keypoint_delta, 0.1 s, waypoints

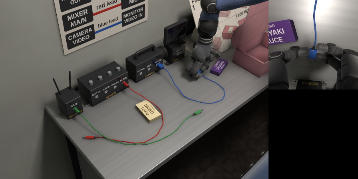R 293 901 1079, 0 100 0, -73 0 -69, 17, tips 0 -22 158, 15 17 160, -15 18 160. Base. Camera 903, 0 68 73, 100 0 0

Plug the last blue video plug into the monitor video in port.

R501504501502500500495499495t500498500i500495500m500501500 B500500500
